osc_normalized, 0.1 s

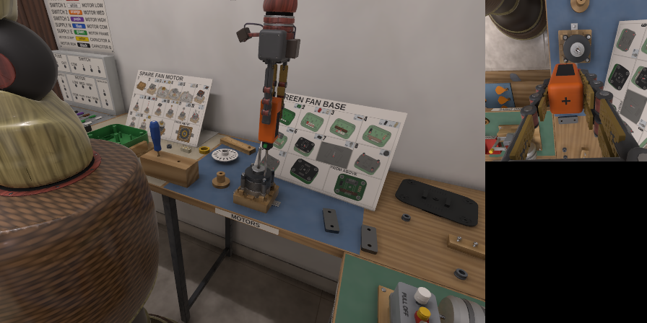R 346 -358 294, 1 1 -100, 100 -9 1, 41. Base. Camera -242 -489 484, 83 28 -48, 33 -94 3

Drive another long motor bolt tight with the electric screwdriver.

[0.001, -0.002, -0.017, 0.000, 0.000, 0.000, 0.52, 0.000, 0.000, 0.000]
